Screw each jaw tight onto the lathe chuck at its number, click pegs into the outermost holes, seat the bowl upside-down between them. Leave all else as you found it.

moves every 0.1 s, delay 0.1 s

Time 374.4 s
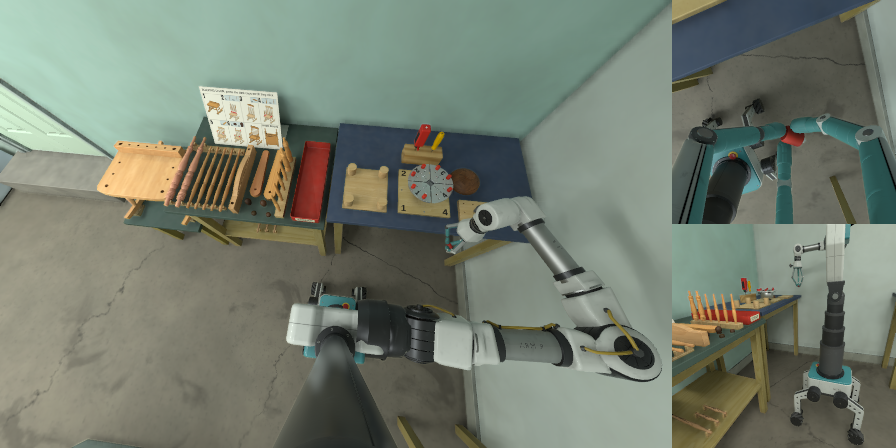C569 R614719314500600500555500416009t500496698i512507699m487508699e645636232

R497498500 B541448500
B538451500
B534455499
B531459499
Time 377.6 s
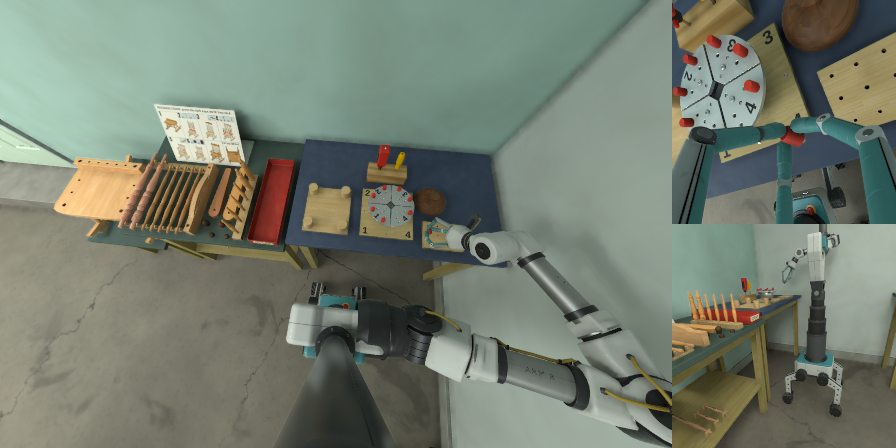C569 R591710328479583552541556428009t500496698i512507699m487508699e637623211

R468502515524503512500
R467503515523503512500e505511501
R469504513521503511500e508522504
R472504511518502510500e510538499
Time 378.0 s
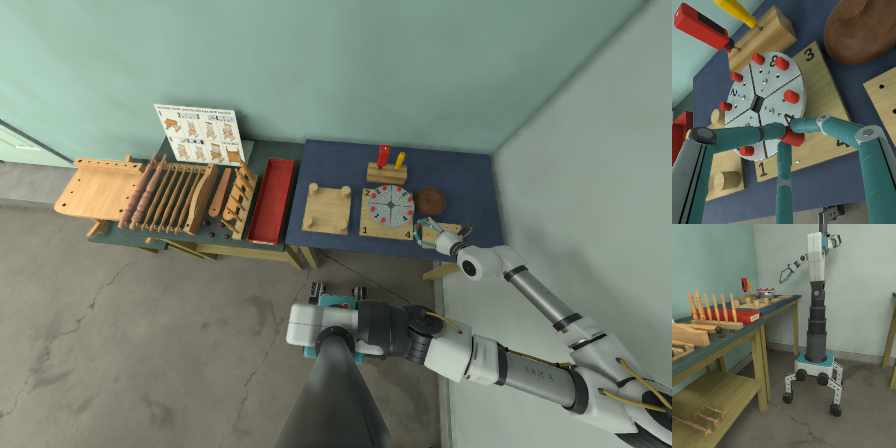C569 R582709334472564572530577443009t500496698i512507699m487508699e636625208

R474504510516501509500
R477506509514501508500
R479508509513501507500
R481509509512501506500
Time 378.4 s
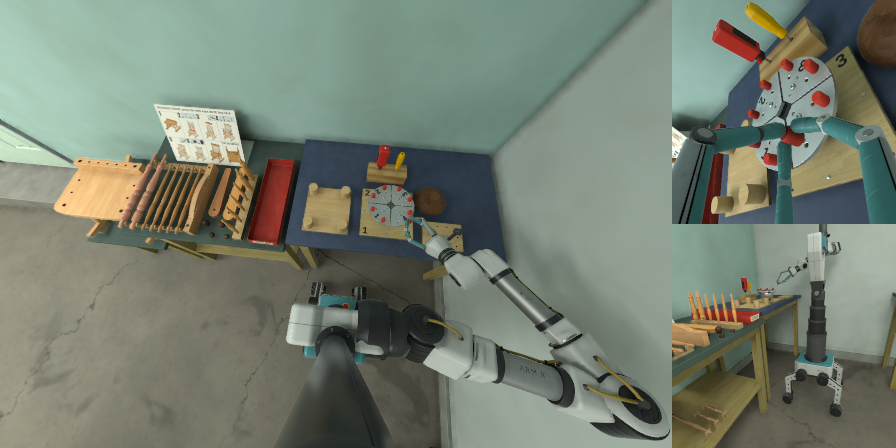C569 R575710337468547582520588458009t500496698i512507699m487508699e640639207

R482511508511501505500
R484516507510501505500
R486519506508501504500
R490520504
